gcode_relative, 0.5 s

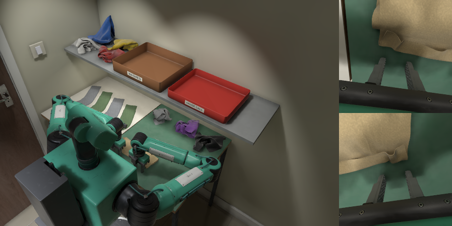R 347 37 794, -8 0 -100, 0 -100 0, 40. L 349 214 794, -8 0 -100, 0 -100 0, 40. Base. Camera -263 -590 1960, 61 44 -66, 60 -80 3

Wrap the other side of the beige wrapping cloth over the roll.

T1 G91 G1 X-12.0 Y-0.3 Z13.3 A0.2 B3.0 C0.0 S39.8
T2 G91 G1 X-12.5 Y2.4 Z12.9 A0.5 B2.9 C0.0 S39.8
